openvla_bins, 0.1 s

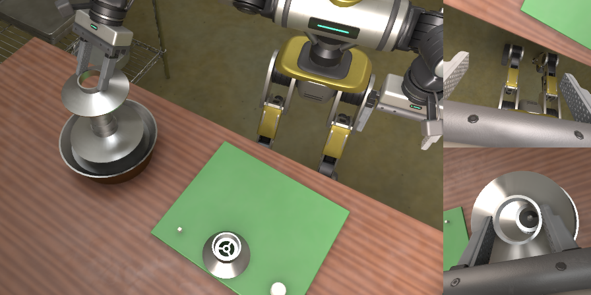R -265 -145 801, -36 82 45, -78 -52 33, 54. L 325 -28 739, 0 54 84, -94 -30 19, 110. Base. Camera 1745, 0 -54 -84

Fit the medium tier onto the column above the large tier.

125 131 134 128 128 128 105 128 128 128 128 128 128 255 128 128 128
